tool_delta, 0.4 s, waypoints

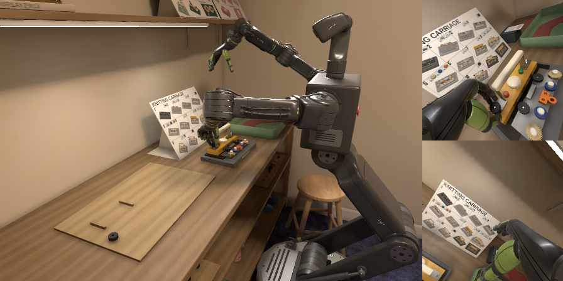R 46 190 1443, 0 100 0, -89 0 45, 96, tips 15 -12 123, 21 106 124, 4 106 125, -13 107 122, -28 104 102. L 6 493 1205, 18 98 10, 50 0 -87, 27, tips 16 -26 124, 24 -68 125, 6 -68 125, -9 -41 58, -22 -42 52. Base. Camera 574, -1 37 93, 100 1 0

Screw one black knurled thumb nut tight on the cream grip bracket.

R500500500t500500500 L501501501508501458503t500501500i500500500m501499500r500500507l502503506 B500500500
